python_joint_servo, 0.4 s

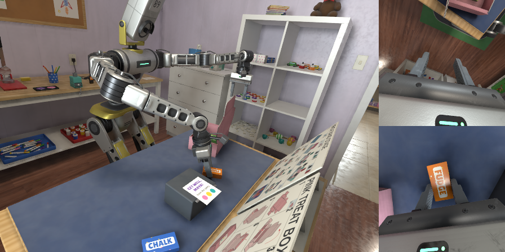R joints 87 38 -110 75 -95 50 25, 593 -231 27, 33 9 -94, 27 -96 0, 40. L joints 95 31 -81 61 -92 103 -60, 567 234 225, 0 0 -100, -100 0 0, 56. Torso joints 342. Base. Camera 737 -869 494, -33 85 -41, 91 41 11
right.servo_j([1.519, 0.671, -1.913, 1.302, -1.666, 0.872, 0.433])
right.gripper.move(0.040)
left.servo_j([1.659, 0.538, -1.408, 1.062, -1.605, 1.791, -1.042])
left.gripper.move(0.056)
torso.move(0.342)
base.move(0.000, 0.000, 0.000)

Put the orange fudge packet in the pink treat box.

right.servo_j([1.552, 0.686, -1.902, 1.330, -1.655, 0.908, 0.434])
right.gripper.move(0.036)
left.servo_j([1.659, 0.540, -1.408, 1.065, -1.605, 1.791, -1.041])
